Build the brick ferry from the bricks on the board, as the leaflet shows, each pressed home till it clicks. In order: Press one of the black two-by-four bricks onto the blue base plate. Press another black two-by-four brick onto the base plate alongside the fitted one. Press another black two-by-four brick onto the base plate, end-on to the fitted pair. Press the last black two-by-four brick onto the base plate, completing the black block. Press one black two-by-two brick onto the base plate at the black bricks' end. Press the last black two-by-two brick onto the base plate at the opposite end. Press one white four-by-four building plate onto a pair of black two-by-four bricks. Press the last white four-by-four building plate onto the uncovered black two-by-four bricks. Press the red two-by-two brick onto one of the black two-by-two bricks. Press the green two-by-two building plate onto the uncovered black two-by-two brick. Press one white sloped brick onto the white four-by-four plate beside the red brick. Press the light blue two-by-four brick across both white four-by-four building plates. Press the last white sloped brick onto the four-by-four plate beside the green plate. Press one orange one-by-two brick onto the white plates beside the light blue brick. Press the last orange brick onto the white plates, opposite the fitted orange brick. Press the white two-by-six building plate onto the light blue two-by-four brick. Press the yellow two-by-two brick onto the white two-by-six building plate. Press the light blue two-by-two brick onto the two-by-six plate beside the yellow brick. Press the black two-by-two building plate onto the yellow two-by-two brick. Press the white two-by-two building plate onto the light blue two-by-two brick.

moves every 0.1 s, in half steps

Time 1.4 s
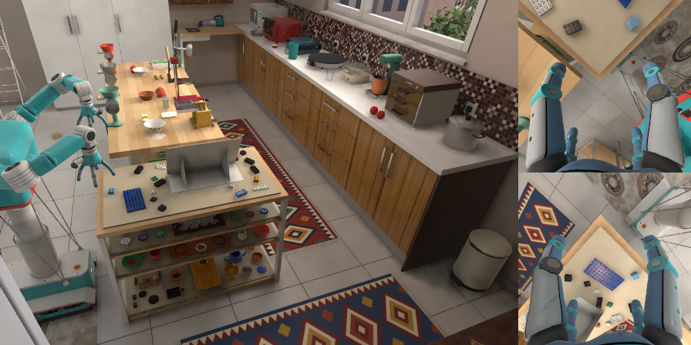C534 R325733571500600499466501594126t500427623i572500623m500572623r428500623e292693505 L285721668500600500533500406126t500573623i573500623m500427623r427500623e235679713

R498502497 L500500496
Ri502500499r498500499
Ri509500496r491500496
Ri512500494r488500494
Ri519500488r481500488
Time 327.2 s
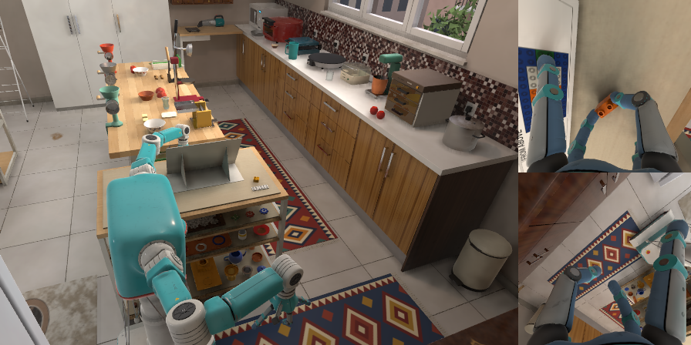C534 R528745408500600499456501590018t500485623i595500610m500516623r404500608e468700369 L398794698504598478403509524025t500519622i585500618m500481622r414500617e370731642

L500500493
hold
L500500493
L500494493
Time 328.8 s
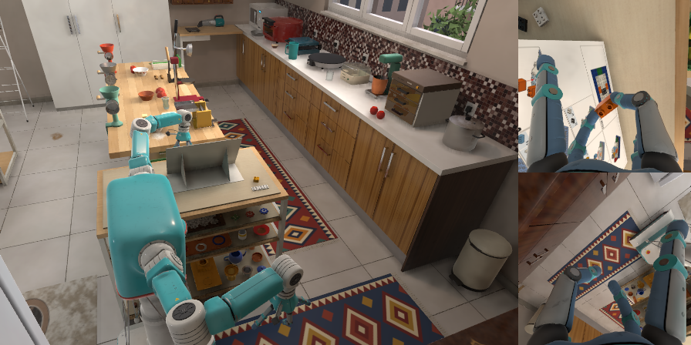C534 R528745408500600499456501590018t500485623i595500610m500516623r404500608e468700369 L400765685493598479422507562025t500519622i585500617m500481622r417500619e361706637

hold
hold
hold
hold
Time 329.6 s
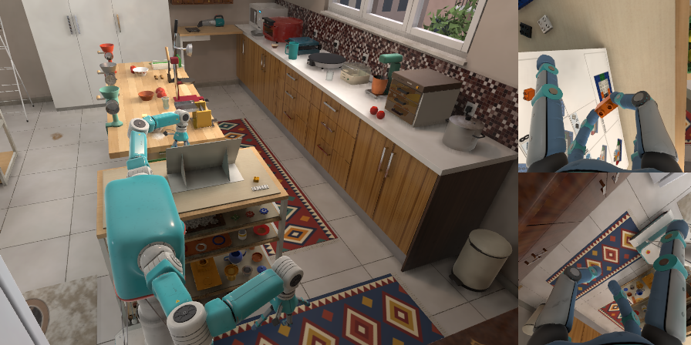C534 R527747407499600500455500589018t500485623i595500610m500516623r404500608e466700368 L395764682492597479421507561025t500519622i585500617m500481622r417500619e355706635

L490502503 B452498555
R508496521 L504512514 B444497566
L503502505 B445495562
B453493557
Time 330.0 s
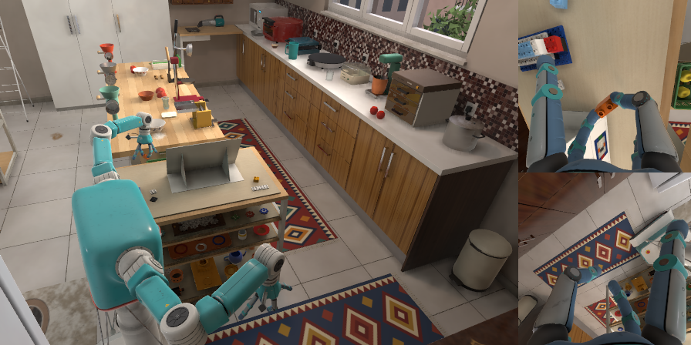C534 R515745421501600500441501581018t500485623i595500610m500516623r404500608e466702373 L340765670497598478412508547025t500519622i585500617m500481622r417500619e311708618

B463491540
R507500505 L510504510 B473489504
R498504480 L503490489 B486488500
hold
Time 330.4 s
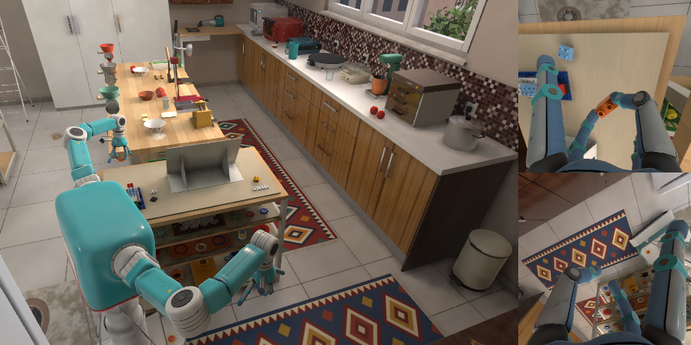C534 R512745431500600499434501575018t500485623i595500610m500516623r404500608e463698375 L316766664499597477408508539025t500519622i585500617m500481622r417500619e290705606

hold
hold
L496508505
hold
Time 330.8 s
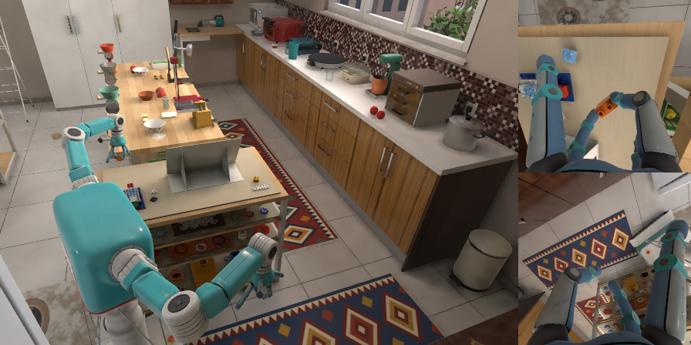C534 R512745431500600499434501575018t500485623i595500610m500516623r404500608e463698375 L315766664498597477408508539025t500519622i585500617m500481622r417500619e290706606

hold
hold
L495496487t500477486i499500500m500531480r499500499
hold
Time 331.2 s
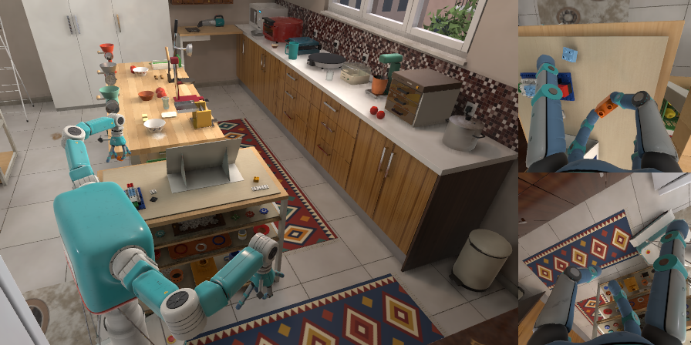C534 R512745430500600499434501575018t500485623i595500610m500516623r404500608e462697375 L316765663498597478408507539025t500519622i585500618m500481622r417500619e290704606

L498498489 B500500500
L501494478502508499500i496500502
R498502492 L509496467501516502500i494500503
L515496447503524501500
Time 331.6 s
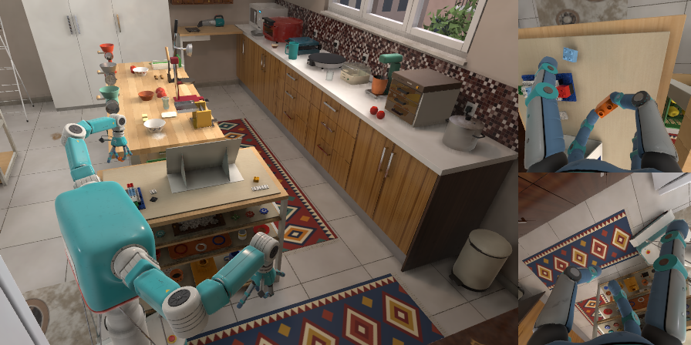C534 R513745431500600499434501575018t500485623i595500610m500516623r404500608e462697375 L317765661496597478410507544025t500519622i581500619m500481622r420500620e290700604

L527496427502530499500i495500502
L537496409500534500500
L543498399500536500500
L543498394500534500500
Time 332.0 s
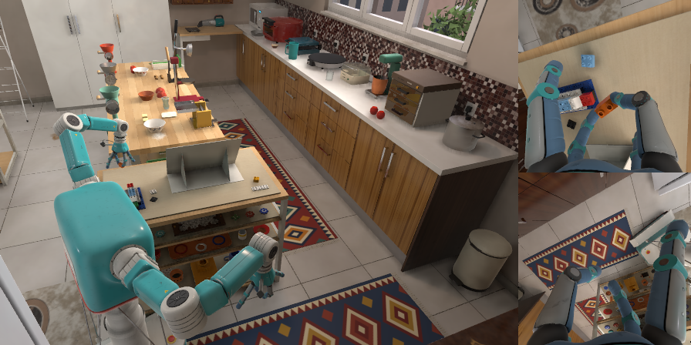C534 R512745430500600499434501575018t500485623i595500610m500516623r404500608e462697375 L324765643491598480423506564025t500519622i576500621m500481622r420500620e293682595

L544498393500534500500
L543498394500534500500
L542504397500534500500
L539532408500534500500
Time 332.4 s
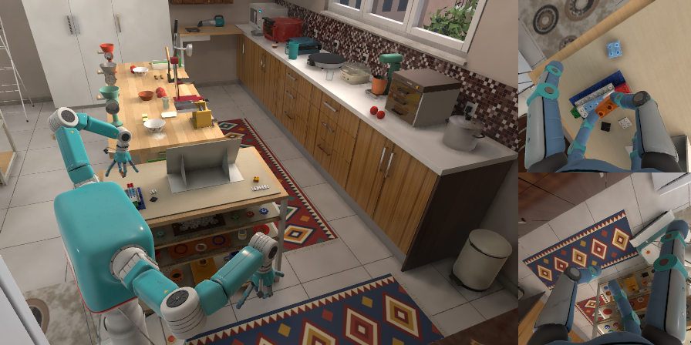C534 R512745430500600499434501575018t500485623i595500610m500516623r404500608e462697375 L333765621486598483442506581025t500519622i576500621m500481622r420500620e295672586

L533560421500532500500
L522566443500524500500
R496502493 L514550464500516500500
L505526481
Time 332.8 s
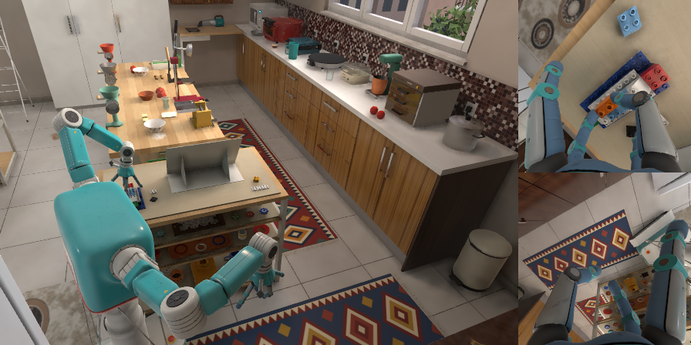C534 R512745430500600499434501575018t500485623i595500610m500516623r404500608e462697375 L338777609483598486458505591025t500519622i576500621m500481622r420500620e297676592

hold
hold
hold
hold
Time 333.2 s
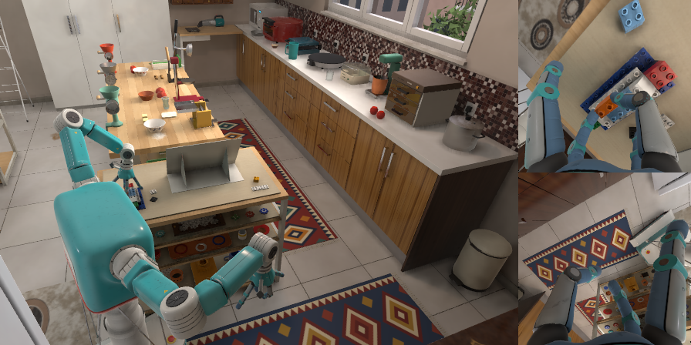C534 R512745430500600499434501575018t500485623i595500610m500516623r404500608e462696375 L338778608483598486459505591025t500519622i576500621m500481622r420500620e297677592

hold
L495498499500502500500
hold
hold
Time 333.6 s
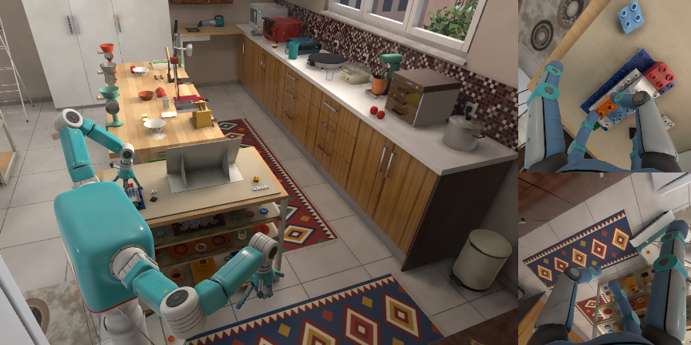C534 R512745430500600499434501575018t500485623i595500610m500516623r404500608e462696375 L338778608483598486459506591025t500519622i576500621m500481622r420500620e297677592

hold
L497498495e486524515
Le472540519
Le466550522
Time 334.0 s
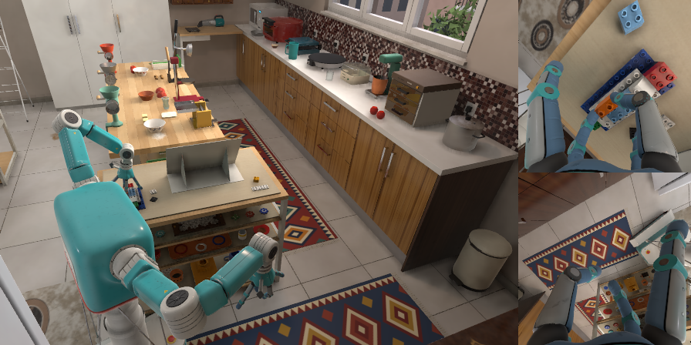C534 R512745430500600499434501575018t500485623i595500610m500516623r404500608e462696375 L338778608483598486459506591025t500519622i576500621m500481622r420500620e294679593

Le468550521
Le473548521
Le477544520
Le483542519
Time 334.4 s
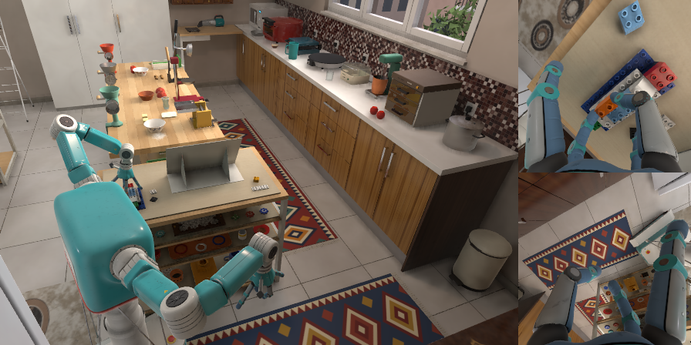C534 R512745430500600499434501575018t500485623i595500610m500516623r404500608e462696375 L338778608483598486459506591025t500519622i576500621m500481622r420500620e288686594

Le487538517
Le489536518
Le491532517
hold
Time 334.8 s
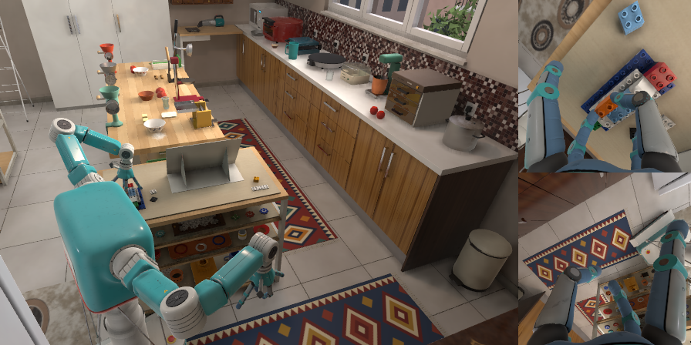C534 R512745430500600499434501575018t500485623i595500610m500516623r404500608e462696375 L338778608483598486459506591025t500519622i576500621m500481622r420500620e285691596

Le496528514
hold
Le498528513
hold
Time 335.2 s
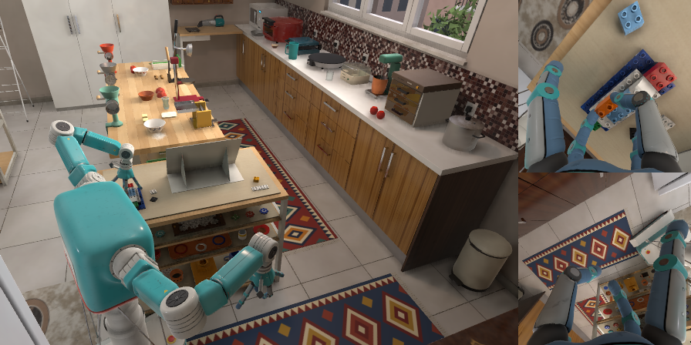C534 R512745430500600499434501575018t500485623i595500610m500516623r404500608e462697375 L337778608483598486459506591025t500519622i576500621m500481622r420500620e283694596

Le501524513
hold
Le503520512
hold
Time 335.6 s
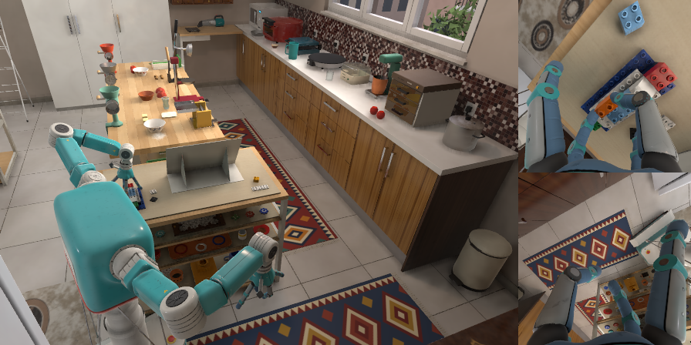C534 R512745430500600499434501575018t500485623i595500610m500516623r404500608e462696375 L338778608483598486459506591025t500519622i576500621m500481622r420500620e281697596

Le502518511
hold
Le504520511
L499498498501498502500
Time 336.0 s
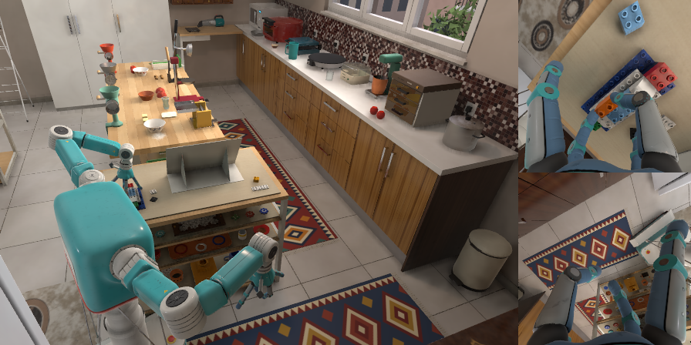C534 R512745430500600499434501575018t500485623i595500610m500516623r404500608e462696375 L338778608483598486459506591025t500519622i576500621m500481622r420500620e280701597

Le504518511
hold
Le503518510
hold
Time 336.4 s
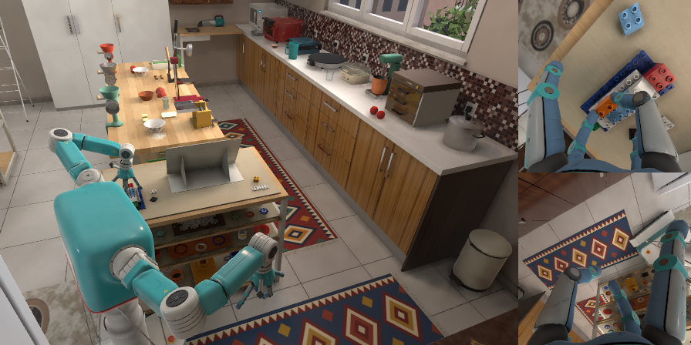C534 R512745430500600499434501575018t500485623i595500610m500516623r404500608e462696375 L338778608483598486459505591025t500519622i576500621m500481622r420500620e279704597

L498498497e501518506
Le504518507
Le505520509
hold
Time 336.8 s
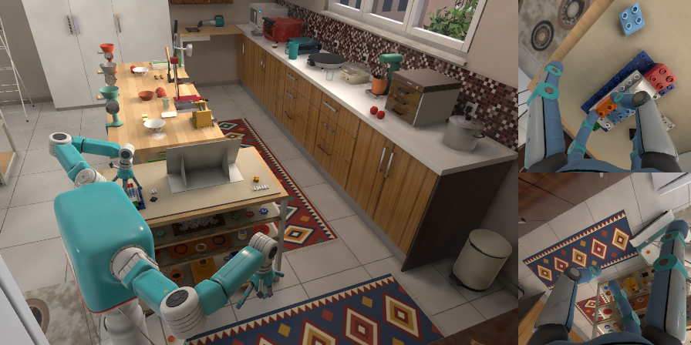C534 R512745430500600499434501575018t500485623i595500610m500516623r404500608e462696375 L338778608483598487459505591025t500519622i576500621m500481622r419500620e277710597

hold
hold
hold
L501498497
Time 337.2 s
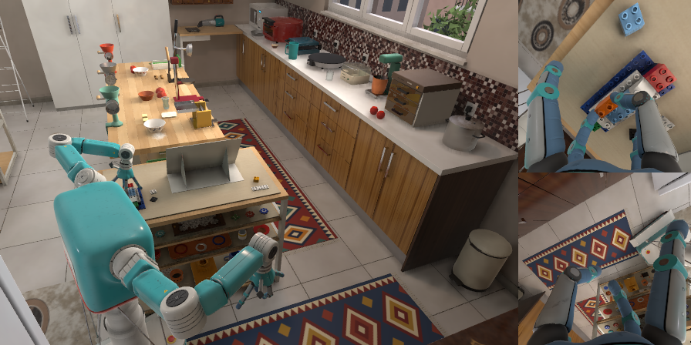C534 R512745430500600499434501575018t500485623i595500610m500516623r404500608e462696375 L338778608483598487459505591025t500519622i576500621m500481622r419500620e277710597

L503500498499502498500
L504508500
L502518499
L501526497e527474519
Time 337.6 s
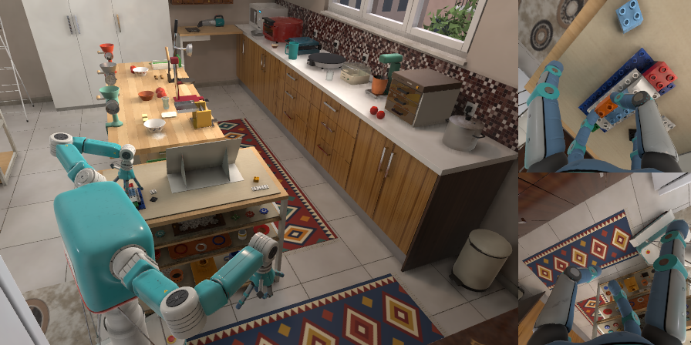C534 R512745430500600499434501575018t500485623i595500610m500516623r404500608e462696375 L338780609483598486460506591025t500519622i576500621m500481622r419500620e279709598

L501528497e527470519
L501522497
R495502491 L501514497499500498500
hold
